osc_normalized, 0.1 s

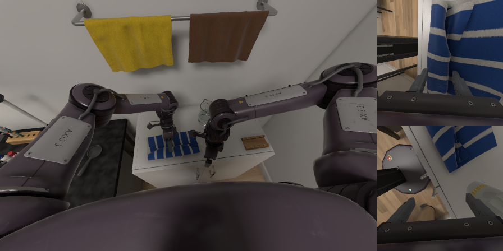R 328 -131 458, 0 1 -100, 94 -34 -1, 110. L 413 58 384, -55 -2 -83, 83 4 -55, 52. Base. Camera 126 -9 1041, 53 -6 -84, -11 -99 0

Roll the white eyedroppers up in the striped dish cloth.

[0.000, 0.000, 0.000, 0.000, 0.000, 0.000, -1.00, 0.011, -0.001, 0.002, -0.006, -0.026, -0.001, -0.03, 0.000, 0.000, 0.000]
